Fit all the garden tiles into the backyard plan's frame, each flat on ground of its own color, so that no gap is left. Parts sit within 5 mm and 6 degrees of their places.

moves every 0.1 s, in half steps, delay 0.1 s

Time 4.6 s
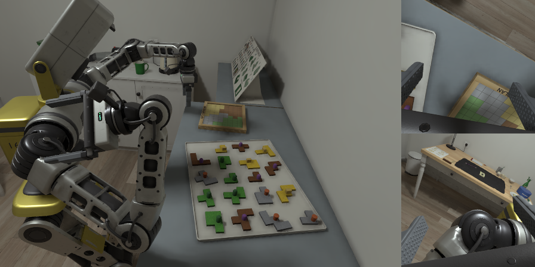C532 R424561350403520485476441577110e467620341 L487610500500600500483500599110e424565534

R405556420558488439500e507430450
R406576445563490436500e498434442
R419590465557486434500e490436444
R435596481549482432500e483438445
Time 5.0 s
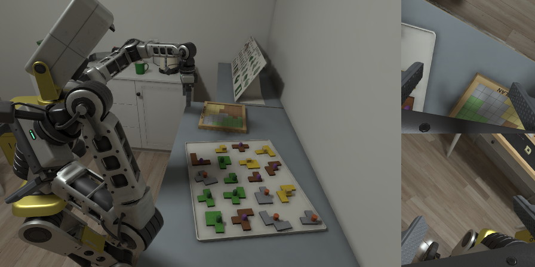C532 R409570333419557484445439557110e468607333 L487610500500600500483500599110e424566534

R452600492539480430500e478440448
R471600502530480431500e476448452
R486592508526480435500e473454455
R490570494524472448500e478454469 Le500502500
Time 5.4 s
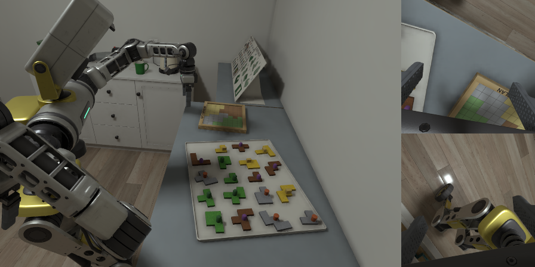C532 R396594329466594504410466527110e464595322 L487610500500600500483500599110e424565534

R481538462520462471500e491454489
R478518430515454490500e509452511
R483516411509450495500e512452518
R495518404504450495500e512450521
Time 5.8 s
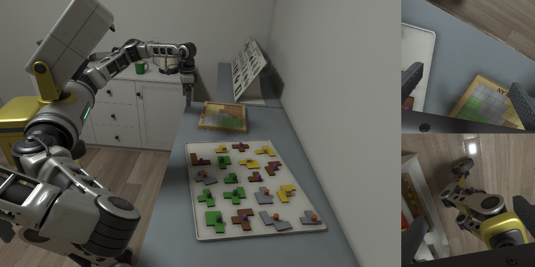C532 R392604322488598515401489497110e462585319 L487610500500600500483500599110e424566534

R509522404499454494500e508458518
R521524409493458492500e505460518
R531524415492462490500e505462518
R535520423491466491500e501466515
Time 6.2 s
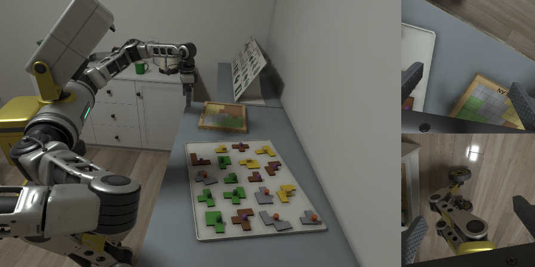C532 R394610301490599512407495463110e463575322 L487610500500600500483500599110e424566534

R538518431490472490500e499472510
R539514442490476490500e499474510
R536510453491480491500e499478510
R529508466493486492500e499484507
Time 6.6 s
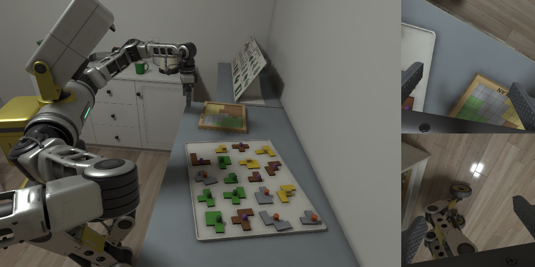C532 R402614286496600504417499444110e463568325 L487610500500600500483500599110e424566534

R520506475494490494500e497486504
R512504484496494497500
R506500494
hold
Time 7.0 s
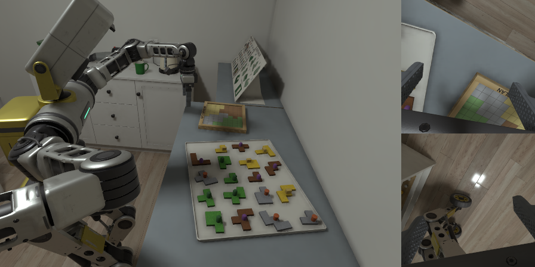C532 R407616281500600500422500437110e463566326 L487610500500600500483500599110e424566534

hold
R500500500
hold
B500500503
B501500509
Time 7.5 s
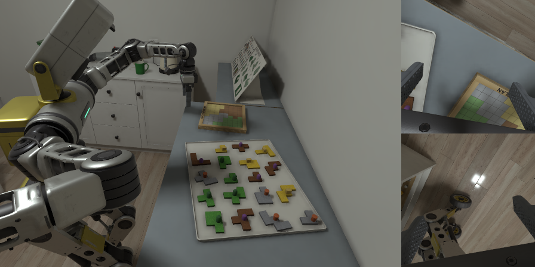C532 R407615280500600500423500437110e463566326 L487610500500600500483500599110e424566534

B503500517
B504500525
B505500533
R501500502 L498500501 B505500540
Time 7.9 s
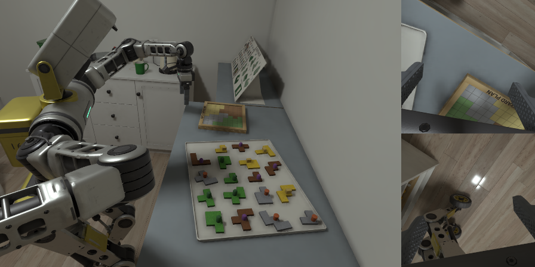C532 R415615282500600500426500433110e468566330 L484610505500600500478500598110e419566536

B506500547
L499500503 B507501553
R502500499 B508501559
B509501564
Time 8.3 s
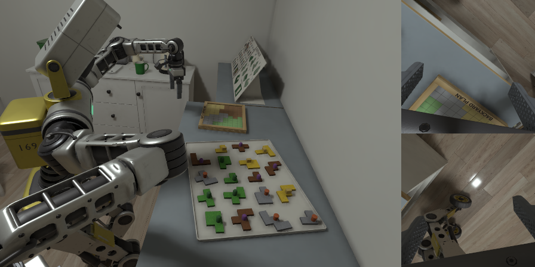C532 R440615290500600500437500422110e483566344 L471610522500600500463500593110e405566541

B510500569
B510500573
R501500502500498500500 B510501576
L498500501 B511501578
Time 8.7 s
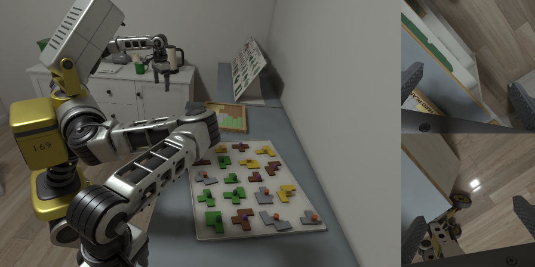C532 R470615307500600500456500410110e500566368 L451610540500600500444500583110e382566544

B511501580
B511501582
B511501582
B511501581
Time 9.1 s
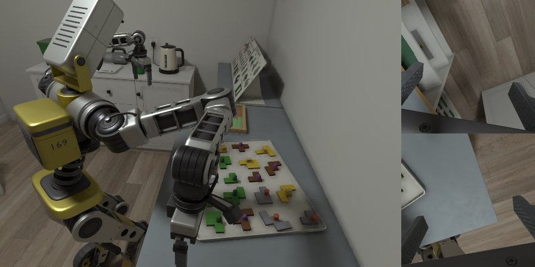C532 R500615334500600500480500402110e513566400 L423610555500600500425500566110e356566542

B511501580
B511500578
B511500576
B510501572
